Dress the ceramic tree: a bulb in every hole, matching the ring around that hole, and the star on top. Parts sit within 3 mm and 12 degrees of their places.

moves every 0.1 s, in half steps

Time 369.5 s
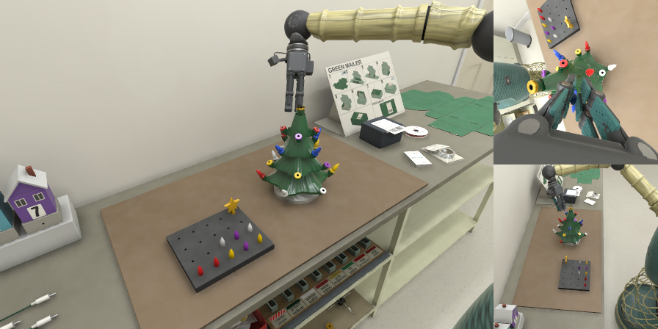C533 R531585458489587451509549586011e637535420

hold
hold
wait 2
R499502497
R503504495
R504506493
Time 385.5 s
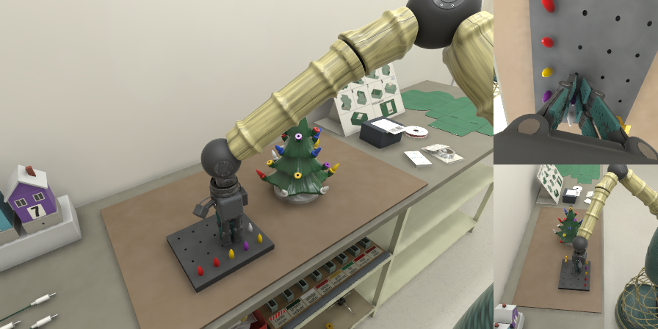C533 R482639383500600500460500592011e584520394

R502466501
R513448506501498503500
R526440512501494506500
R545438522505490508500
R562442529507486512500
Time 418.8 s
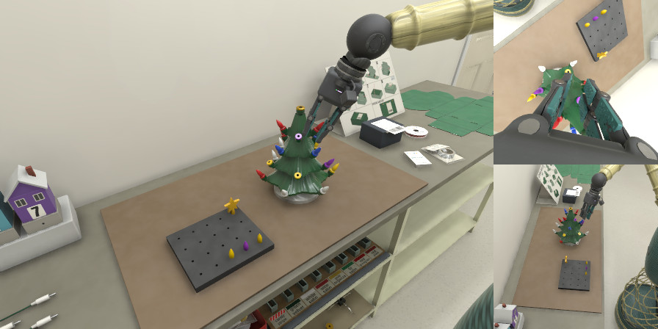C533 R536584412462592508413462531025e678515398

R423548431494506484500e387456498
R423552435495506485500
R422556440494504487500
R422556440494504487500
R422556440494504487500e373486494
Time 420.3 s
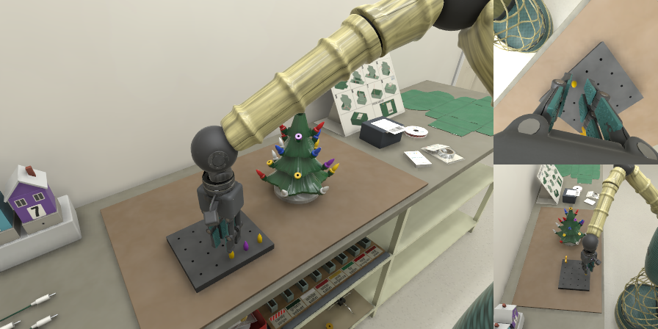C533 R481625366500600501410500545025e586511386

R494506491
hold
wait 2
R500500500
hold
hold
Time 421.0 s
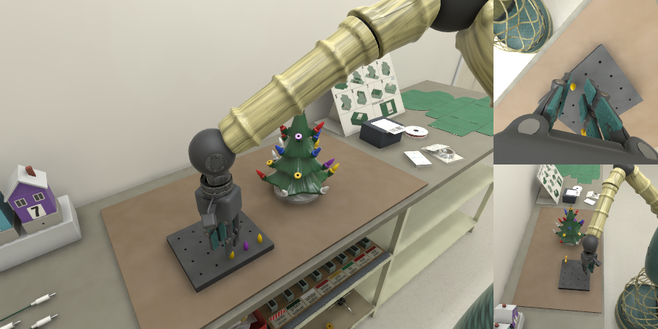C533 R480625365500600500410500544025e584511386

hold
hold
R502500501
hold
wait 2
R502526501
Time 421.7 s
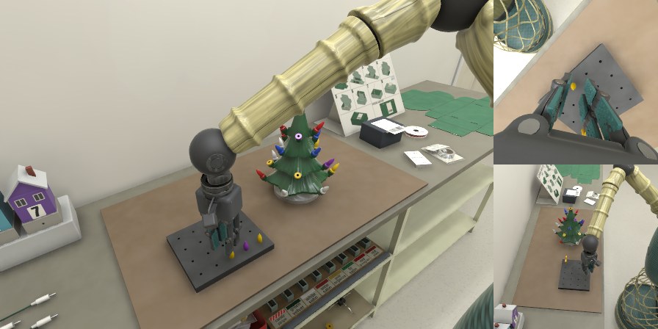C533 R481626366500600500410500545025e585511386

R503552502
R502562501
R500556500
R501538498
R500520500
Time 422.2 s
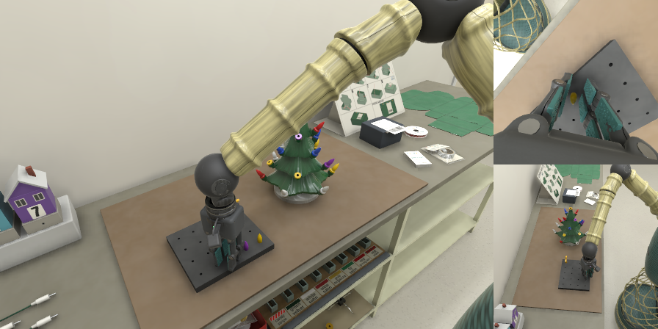C533 R481639366500600500410500544025e579516387

R502506501
hold
R500500500
R498500499500500500475
hold
hold
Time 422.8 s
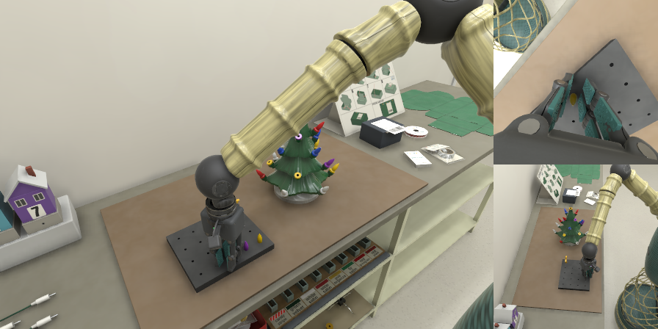C533 R481640366500600500410500544013e579516387

hold
hold
hold
R500484500
R501466503e515492503
R505446515501500496500e523488505
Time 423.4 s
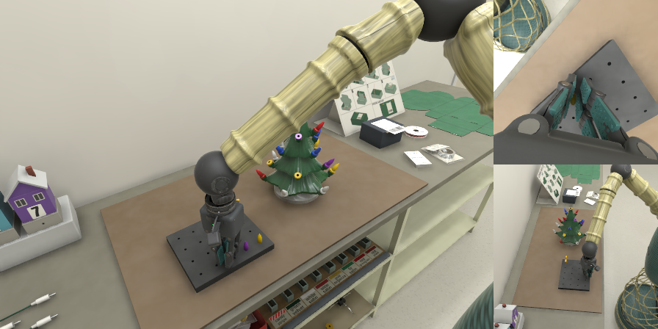C533 R481636366500600500410500545012e581515387

R508436529501500491500e524488504
R513434549502500487500
R517438569503500481500
R523444586504500479500
R525454597504500476500
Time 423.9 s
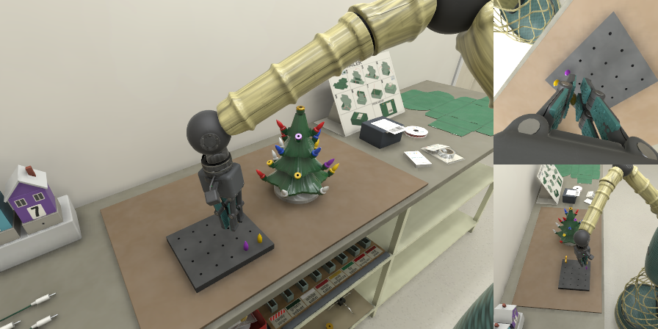C533 R485620381513599502411511545012e586513388

R528462604504500476500
R528468607505500477500e496516514
R530472608506500476500e493520514
R533478610505500474500
R535488607505500474500
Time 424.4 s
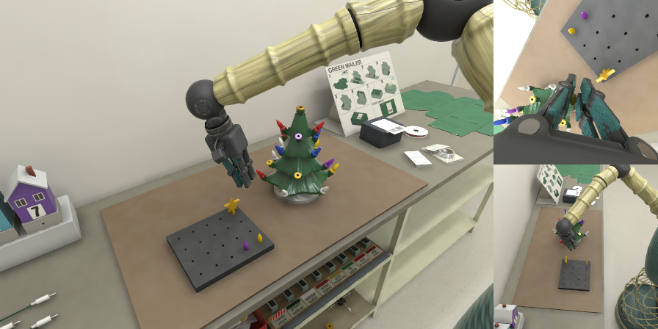C533 R493611410534594504416528546012e586517392

R540498600505500477500
R539506583506498480500
R532510564505498484500
R521510540505498489500
R512506522502500494500
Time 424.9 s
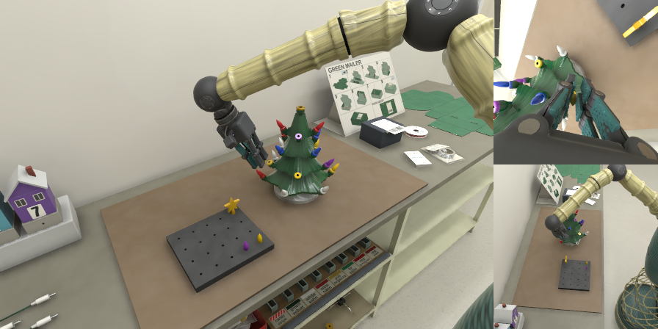C533 R502612430548587508421540546012e583521395

R505504508
R501502503501500498500
hold
hold
hold
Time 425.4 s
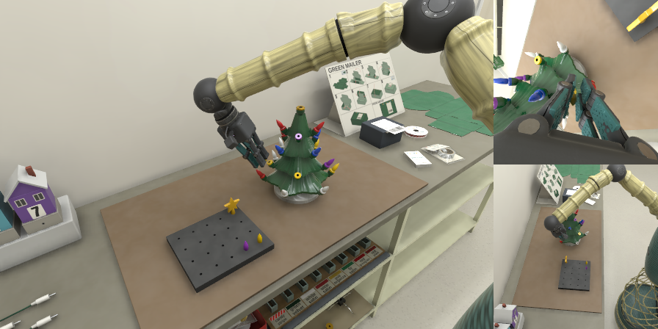C533 R503612431550586508422541547012e583522395

hold
R502502501e506504509
R505504503
R508506505
R509504504
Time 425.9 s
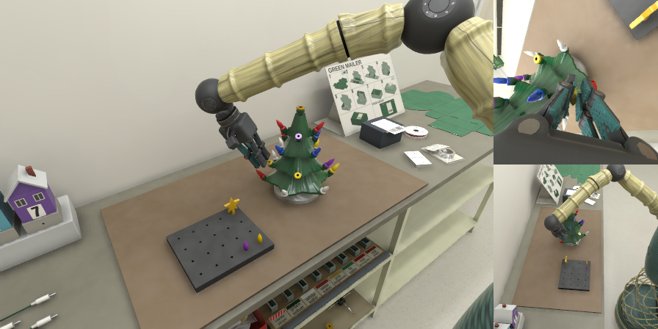C533 R504613432550586508422541547012e584523396

R506506502
R504508501
R506510502
R506508502
R506510502
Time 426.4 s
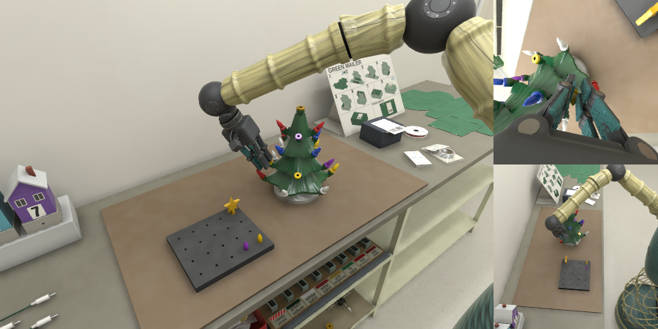C533 R506615432550586508422541547012e585523397

R504510501
R503506499
hold
hold
R500500500500500500513
hold
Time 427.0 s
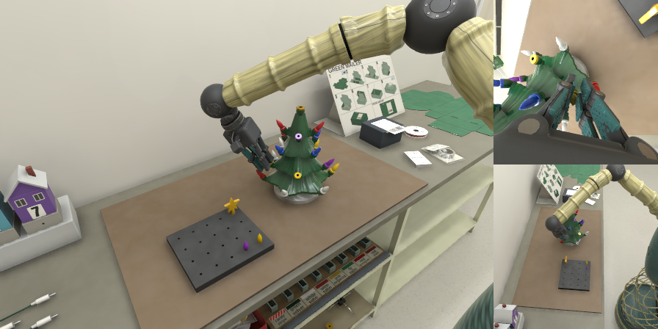C533 R506617432550586508422541547012e585523397

hold
hold
R497492498
R488478497
R479466489499500502500
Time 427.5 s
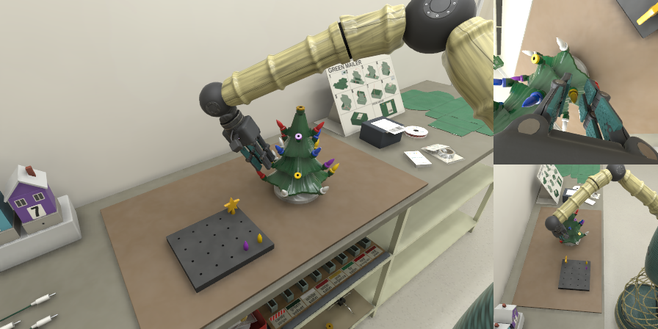C533 R505615432550586508422541547025e584522397

R470458473498500506500
R467460455498500511500
R469470434497500515500e514476485
R473486420497500519500e524474489
R478502409497500522500e530472491
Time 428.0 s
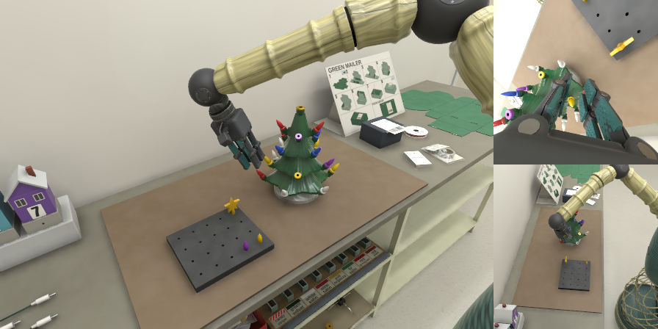C533 R497606419540592506417533546025e586517392

R484516404496500524500
R491526401495500523500
R491532401494500524500
R490536402494500524500
R487540406496502524500e519492500
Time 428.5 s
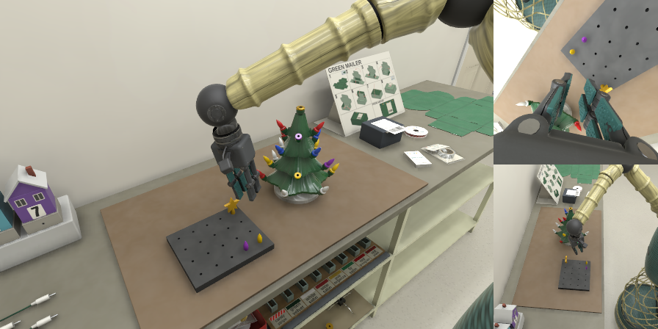C533 R494612395521598504412517545025e593510390

R485546409496502524500e511498502
R486546419495500523500e504498501
R488540435495500518500
R492530454496500514500
R494520472497500508500
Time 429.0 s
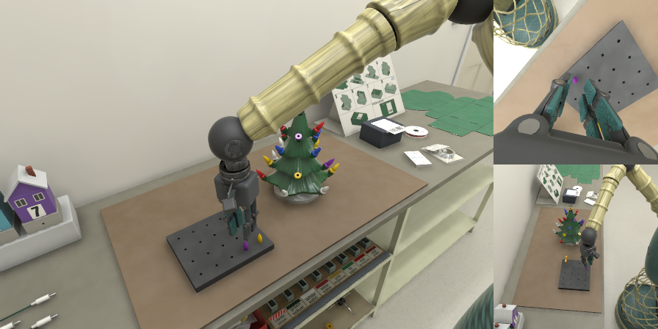C533 R490624373502600501411501545025e593509389

R497510486498500503500
R499502494499500502500
R500500500
hold
hold
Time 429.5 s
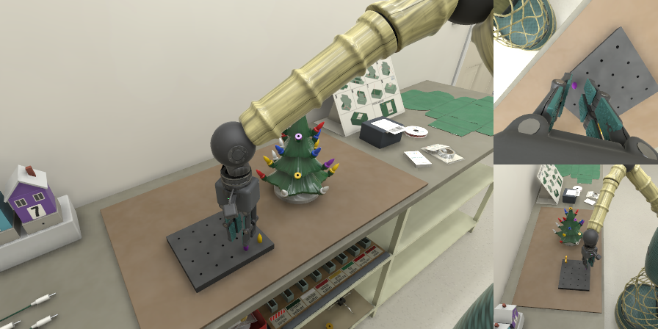C533 R490625372500600500411500545025e593509389

hold
hold
R498526499
R498552499
R498562499
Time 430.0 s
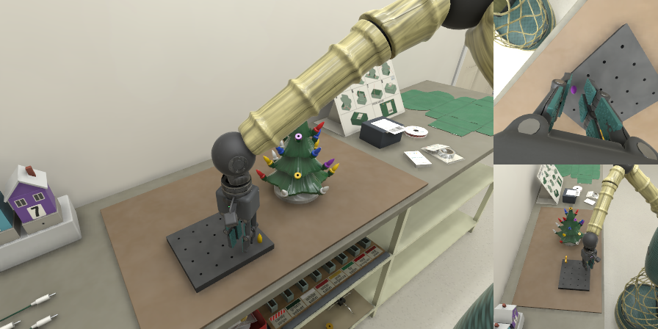C533 R490632372500600500411500545025e591511390

R498556499
R501538498
R500520500
R500508500
hold
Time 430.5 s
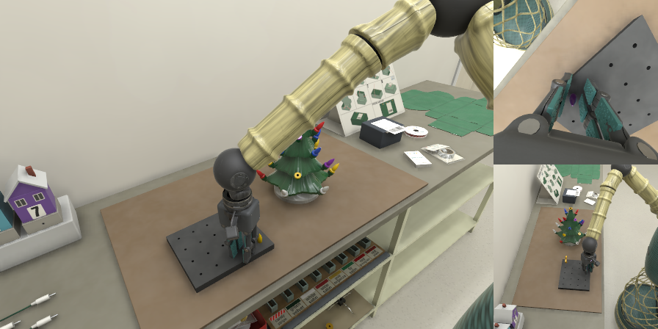C533 R490640372500600500411500545025e586514390

hold
R500500500500500500475
hold
hold
hold
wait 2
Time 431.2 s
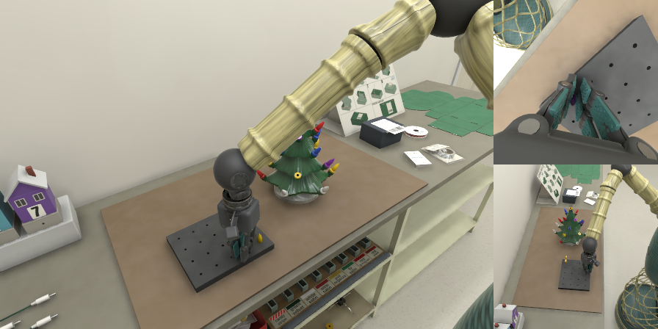C533 R490640372500600500411500545012e586514390

R500484500e511498505
R502464501
R507444507503500499500
R513432513507500500500
R522426524511500498500
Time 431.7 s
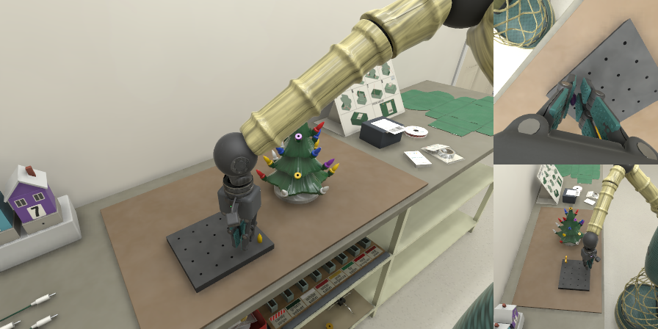C533 R491629373500600503411499545012e592509389

R532424535515500495500e546456473
R542426546518500495500e552456472
R547430552520500494500e553456470
R552432555520500494500
R551436557520500494500
